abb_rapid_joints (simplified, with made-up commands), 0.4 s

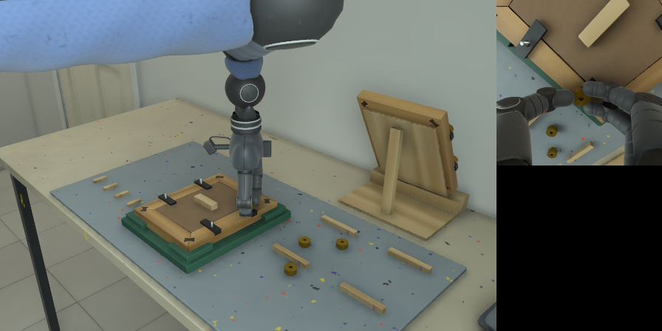R joints 96 39 -112 99 -72 1 108, 775 -243 61, 0 -1 -100, 75 67 0, 11, tips 0 -18 158, 15 14 159, -15 17 160. Torso joints 715. Base. Camera 154 -921 614, 61 66 -44, 73 -68 -1
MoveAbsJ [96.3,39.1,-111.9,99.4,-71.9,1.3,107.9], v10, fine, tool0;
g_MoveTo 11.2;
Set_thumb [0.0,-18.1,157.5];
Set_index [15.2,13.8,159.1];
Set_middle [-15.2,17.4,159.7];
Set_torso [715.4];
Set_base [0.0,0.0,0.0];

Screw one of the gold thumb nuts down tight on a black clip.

MoveAbsJ [96.3,39.2,-111.8,99.4,-71.9,1.4,108.0], v10, fine, tool0;
g_MoveTo 15.0;
Set_thumb [0.0,-20.4,157.7];
Set_index [15.2,15.9,159.1];
Set_middle [-15.2,20.0,159.9];
